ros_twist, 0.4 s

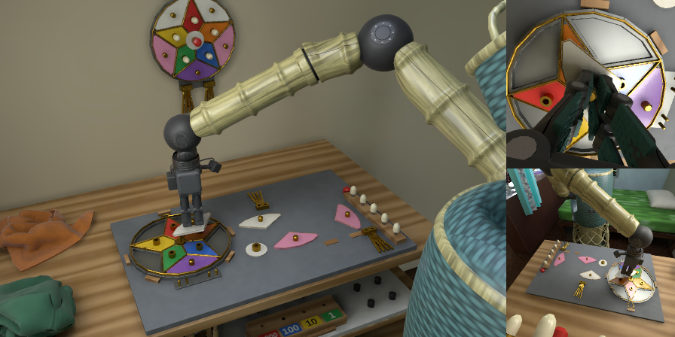R 771 172 875, -2 0 -100, -91 41 2, 7. Camera -221 667 1626, 72 -49 -49, -58 -81 -3

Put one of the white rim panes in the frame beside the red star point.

twist: {linear: {x: 0.177, y: 0.127, z: -0.015}, angular: {x: 0.00, y: -0.01, z: 0.29}}
gripper: {position: 0.000}
